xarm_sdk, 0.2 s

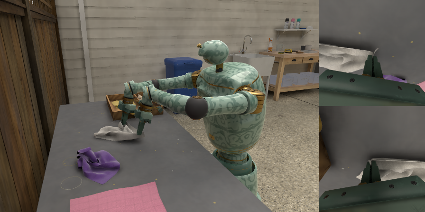R 647 -194 29, 27 9 -96, -42 91 -3, 2. L 606 20 58, 29 0 -96, 0 100 0, 2. Base. Camera 850 1027 563, -31 -89 -33, -94 33 0
right.set_servo_cartesian([647.3, -194.4, 28.8, -178.2, 16.6, -154.8])
right.set_gripper_position(17)
left.set_servo_cartesian([605.7, 19.8, 57.6, -179.8, 16.9, -179.8])
left.set_gripper_position(18)
base.move(0.0, 0.0, 0.0)

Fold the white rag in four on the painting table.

right.set_servo_cartesian([647.9, -192.9, 51.0, -175.6, 16.1, -155.6])
right.set_gripper_position(23)
left.set_servo_cartesian([604.4, 20.7, 65.9, -179.2, 16.8, -178.7])
left.set_gripper_position(24)
base.move(0.0, 0.1, 0.0)
